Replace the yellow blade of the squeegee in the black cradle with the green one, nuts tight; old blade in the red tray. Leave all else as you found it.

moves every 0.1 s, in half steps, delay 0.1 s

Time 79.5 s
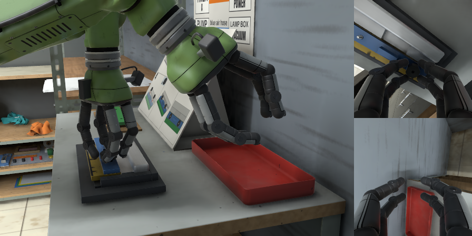C514 R528532372568573498430565471030t518477647i518523647m482523647r482477647e410505375 L470556411500600500568500427017t518517646i518484647m482484646r482516646e401501446

L496498499500610500500
L496500501500608500500
L498498502500608500500
L498498502498600500500
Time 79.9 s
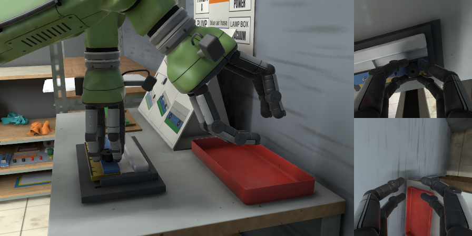C514 R528532372568573498430565471030t518477647i518523647m482523647r482477647e410505375 L469556411499600501491501400017t518517646i518484647m482484646r482516646e401498446

L498498502498562500500
hold
L498498502500502500500
hold
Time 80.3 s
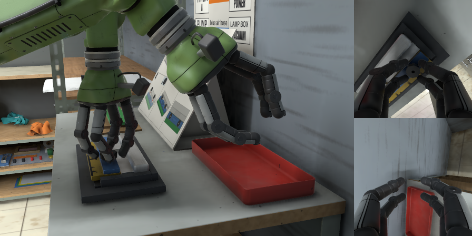C514 R528532372568573498430565471030t518477647i518523647m482523647r482477647e410505375 L470555411500600500446500416017t518517646i518484647m482484646r482516646e401497446

Lt500498500i500503500m500502500r500497500
Lt500496500i500505500m500504500r500495500
L498500502500498500500t500496500i500505500m500504500
Lt500496500i500505500m500505500r500495500
L498498502500498498500t500496500i500505500m500505500r500500499
